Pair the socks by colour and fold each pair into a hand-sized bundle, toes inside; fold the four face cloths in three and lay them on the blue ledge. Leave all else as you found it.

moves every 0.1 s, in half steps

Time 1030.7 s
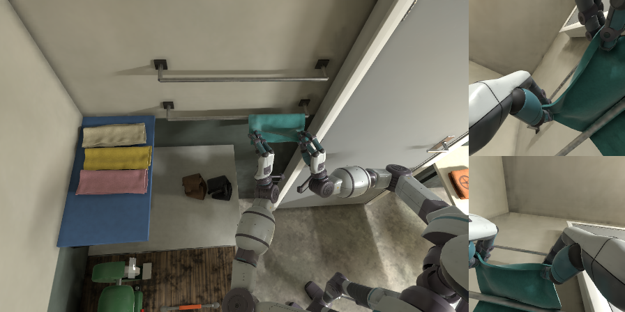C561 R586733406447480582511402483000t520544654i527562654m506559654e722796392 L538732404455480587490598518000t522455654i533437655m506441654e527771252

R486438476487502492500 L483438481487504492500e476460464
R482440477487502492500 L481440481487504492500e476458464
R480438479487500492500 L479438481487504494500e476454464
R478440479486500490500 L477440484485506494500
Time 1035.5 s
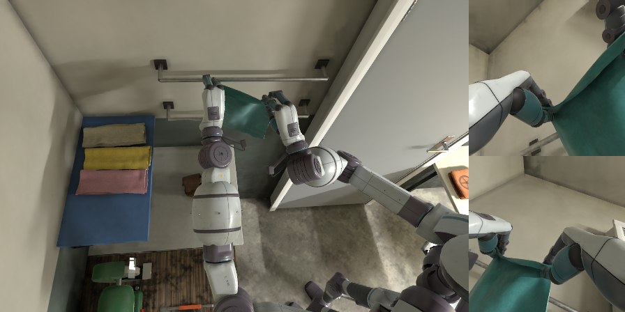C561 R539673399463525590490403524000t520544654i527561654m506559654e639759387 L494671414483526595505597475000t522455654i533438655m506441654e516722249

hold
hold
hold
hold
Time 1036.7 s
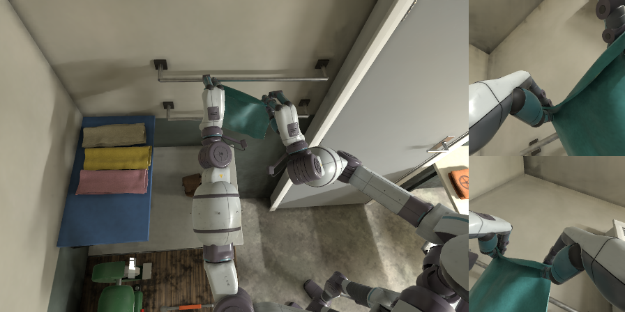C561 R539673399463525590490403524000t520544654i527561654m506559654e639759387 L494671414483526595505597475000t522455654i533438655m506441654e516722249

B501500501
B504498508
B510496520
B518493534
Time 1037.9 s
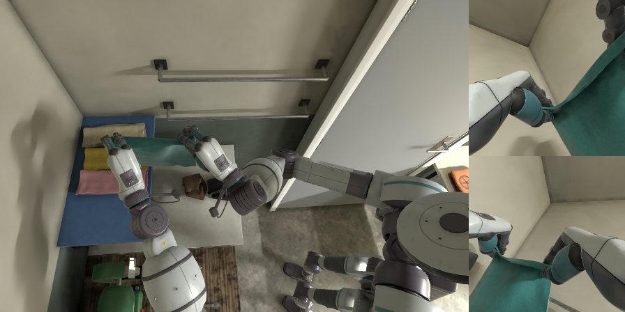C561 R473673356429526566481403517000t520544654i527561654m506559654e572759388 L425672350444526579515597479000t521455654i533438655m506441654e515722213

B535487565
B530489556
B524491545
B518494533
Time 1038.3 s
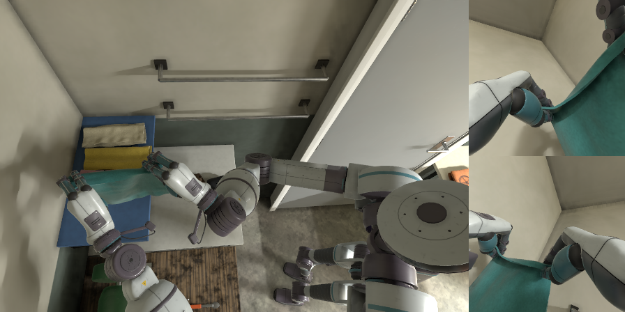C561 R454673335420526554479403514000t520544654i527561654m506559654e546759381 L408672322433526570518597482000t521455654i533438655m506441654e519722199

B510496519
hold
hold
hold
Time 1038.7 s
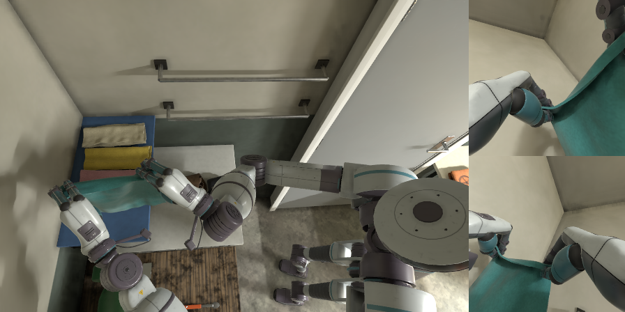C561 R452673332419525552479403514000t520544654i527561654m506559654e540759379 L407671318431526568518597482000t521455654i533438655m506441654e519722196

hold
hold
R494504499500500498500
hold
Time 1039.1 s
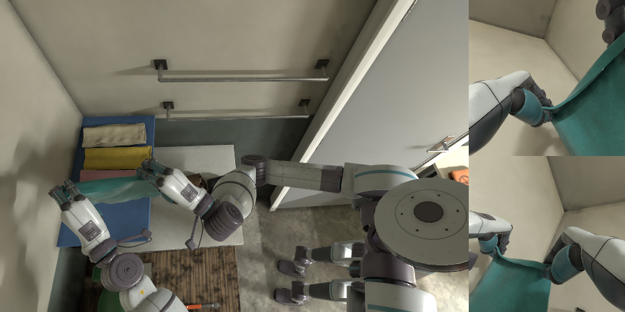C561 R452673331419526552478403514000t520544654i527561654m506559654e541759379 L407672318431526568518597482000t521455654i533438655m506441654e520722196

hold
hold
hold
hold
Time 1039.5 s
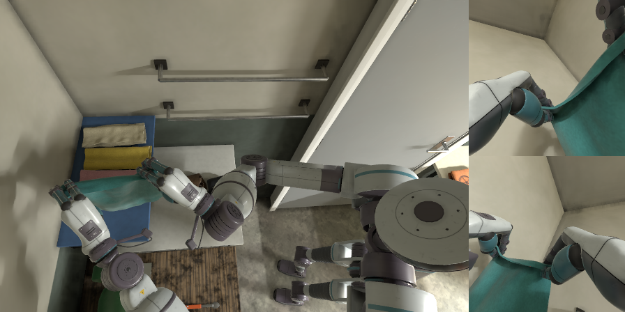C561 R453673332419526552478403514000t520544654i527561654m506559654e541759379 L407671318431526568518597482000t521455654i533438655m506441654e520722196

R494504501 L492504503
R488506502 L487506506
R481508505500502500500 L482510511500502500500
R477510508 L476510516
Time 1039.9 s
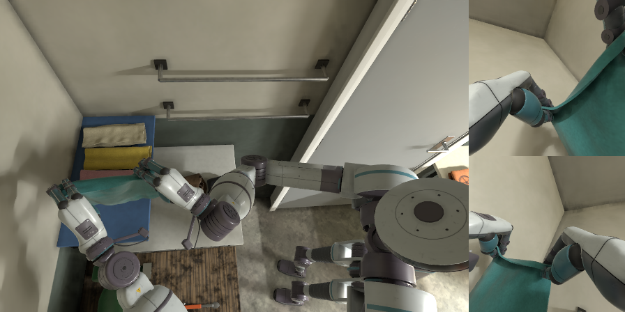C561 R450674332419526553478403514000t520544654i527561654m506559654e541759379 L404673319432526569518597482000t521455654i533438655m506441654e518723199

R473514509500502500500 L469512519500502500500
R469516509500504500500 L465516522500502500500
R465518510500504500500 L463518522500502500500
R465518510e500498502 L461518523
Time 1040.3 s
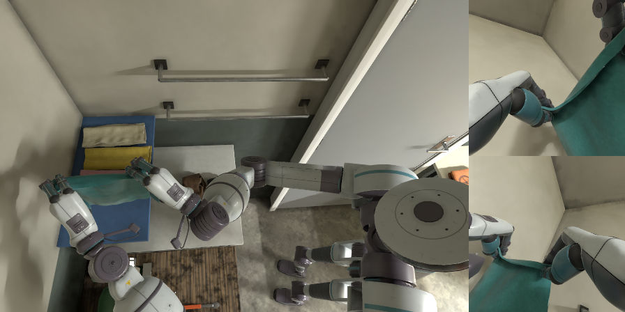C561 R443677334421526555478404515000t520544654i527561654m506559654e541760378 L397676324433526570518597481000t521455654i533438655m506441654e515729208

R467518510500502500500e501496504 L461516523500502502500
R467516512500504500500 L464516524
R467516510500504500500 L464518524502502500500
R467516508 L463516520502502500500
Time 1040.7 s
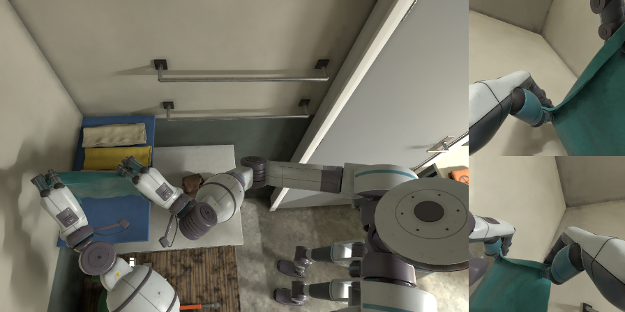C561 R436681337422526557479404516000t520544654i527561654m506559654e540760377 L389679329435526571517597481000t521455654i533438655m506441654e512734222

R467516508500502500500 L463518520500502500500
R467518510500504500500 L463518522
R471514509 L467514522500502500500
R475512508502502500500 L472512517
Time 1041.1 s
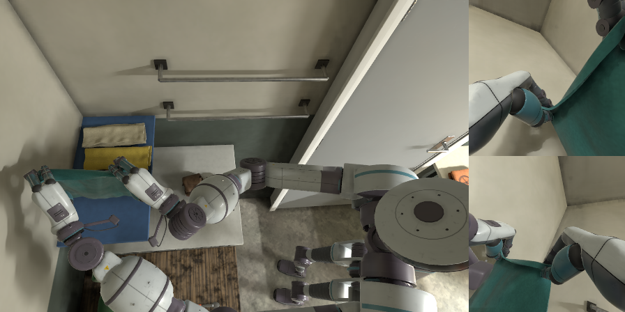C561 R429684339423526559479404516000t520544654i527561654m506559654e540760375 L382683333436526573517597481000t521455654i533438655m506441654e510736235

R483508507 L480508512
R488506502e498496502 L487506508
Re499496504 L492502503
L498500502
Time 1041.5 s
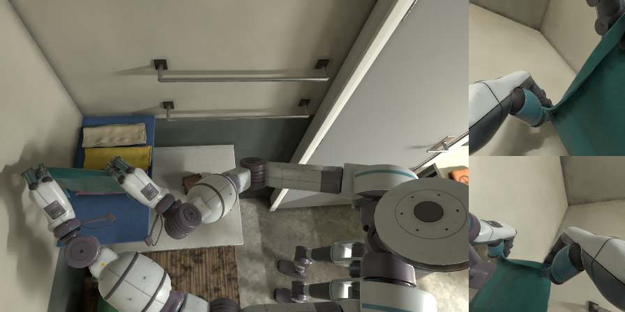C561 R427686339424526559479403515000t520544654i527561654m506559654e540759376 L379684335436526572517597481000t521455654i533438655m506441654e510735241

hold
L500500500500500500500
L500500498
hold
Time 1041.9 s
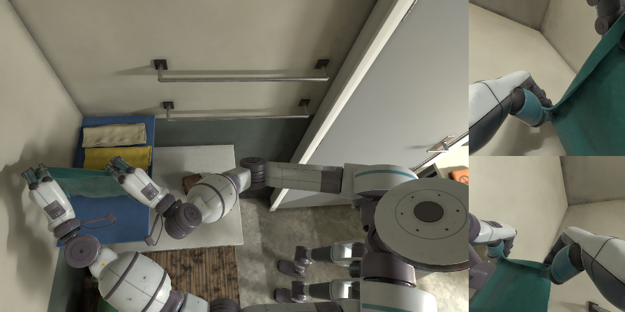C561 R427685339424526559479403515000t520544654i527561654m506559654e540759376 L379684335436526572517597481000t521455654i533438655m506441654e510735241

hold
R500500500
hold
hold
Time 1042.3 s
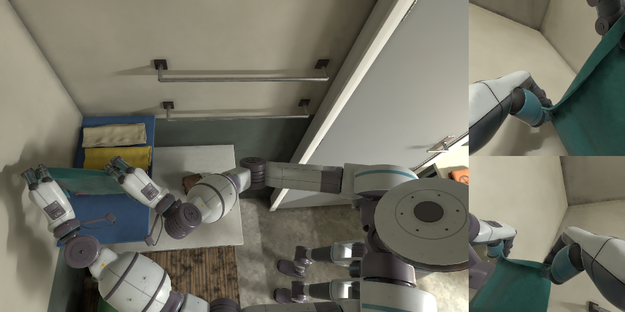C561 R427685339424526559479403515000t520544654i527561654m506559654e540759376 L379684335436526572517597481000t521455654i533438655m506441654e510735240

hold
hold
hold
hold
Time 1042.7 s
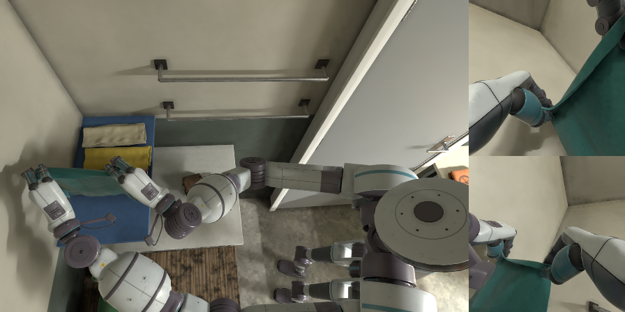C561 R427685339424526559479403515000t520544654i527561654m506559654e540759376 L379684335436526572517597481000t521455654i533438655m506441654e510735240

hold
hold
hold
hold
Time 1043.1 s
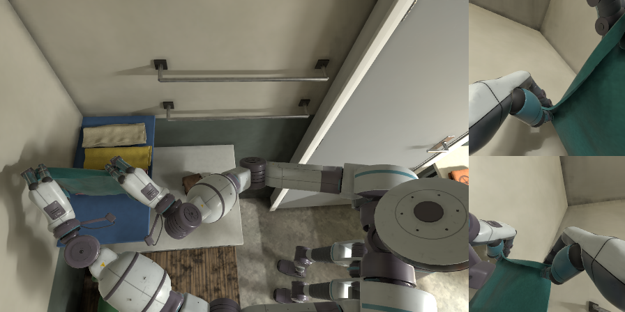C561 R427685339424526559479403515000t520544654i527561654m506559654e540759376 L379684335436526572517597481000t521455654i533438655m506441654e510735240

hold
hold
R502500498 L500502498
R501502494 L501502496
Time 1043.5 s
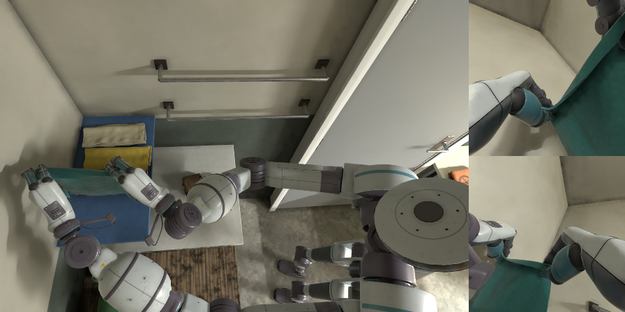C561 R427685339424526559479403516000t520544654i527561654m506559654e540759376 L379684335436526572517597481000t521455654i533438655m506441654e510735240

R500506490 L500504490
R502506488 L500506488
R502508488 L500510488
R502510488 L502512489
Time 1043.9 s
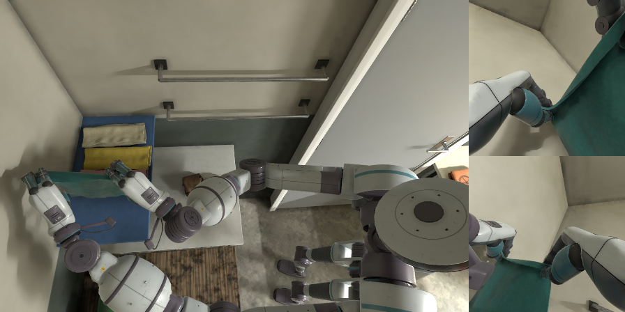C561 R427687337424526559479403515000t520544654i527561654m506559654e540760374 L379686332436526572517597481000t521455654i533438655m506441654e510736238

R500514490 L502514489
R501516492 L501516492
R501518494 L499516494
R501520494 L499518496
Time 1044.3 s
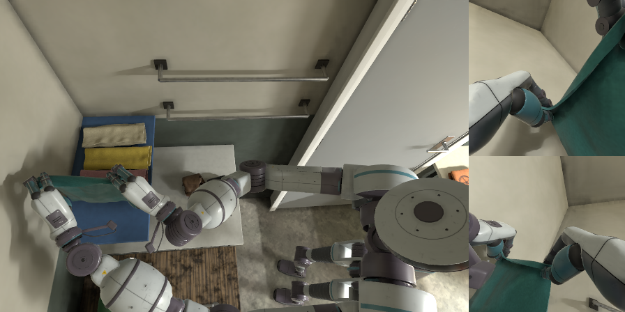C561 R427690335424526559479403515000t520544654i527561654m506559654e540762373 L380688331436526572517597481000t521455654i533438655m506441654e510739237

R500518498 L500518498
R500518500 L500520500
R500518500e503506504 L500518502
R500520500498502500500e503506504 L500518502
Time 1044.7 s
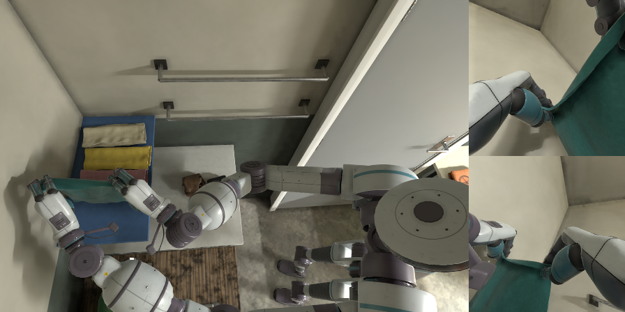C561 R427694335424526559479403516000t520544654i527561654m506559654e541764373 L380693330436526572517597481000t521455654i533438655m506441654e511742236

R500518500 L500518500498500498500
R500518498498500498500 L499520496
R501514492 L499512492
R502508488500500498500 L500508490
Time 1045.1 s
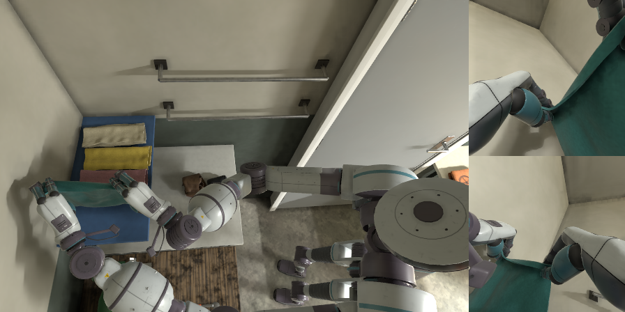C561 R427698334424527559479404517000t520544654i527561654m506559654e541766373 L380696330436527572518596480000t521455654i533438655m506441654e511744235

R501504484500500498500 L502504486
R503502481 L503504481498502498500
R503504481498500498500 L501506482
R501506484497500496500 L501506482498500498500
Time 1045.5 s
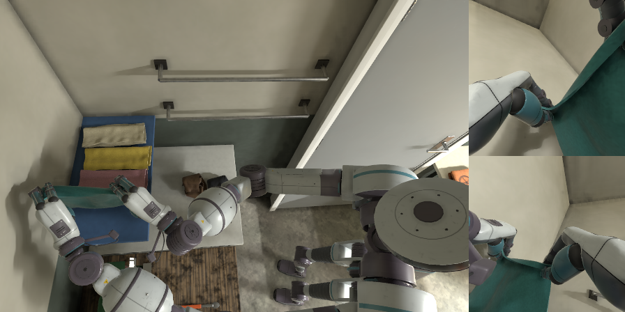C561 R428699330424529559478404518000t520544654i527561654m506559654e541766370 L380697326437528572518596479000t521455654i533438655m506441654e511744232

R502510486497500496500 L502512486495500497500
R502510486497500496500 L500510486495500497500
R502508488 L500508488497500496500
R500510490497500496500 L500510490
